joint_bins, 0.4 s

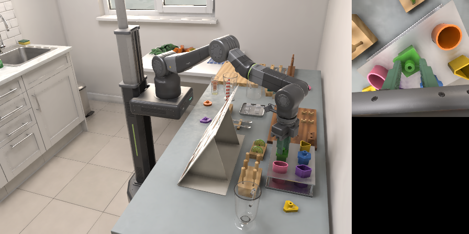R joints 28 75 21 1 83 3, 703 -408 961, 2 1 -100, 51 86 2, 31. Torso joints 532. Base. Camera 693 -1446 1685, -33 80 -50, 94 35 -6

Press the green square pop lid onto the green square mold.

122 117 135 125 133 128 73 128 128 128 128
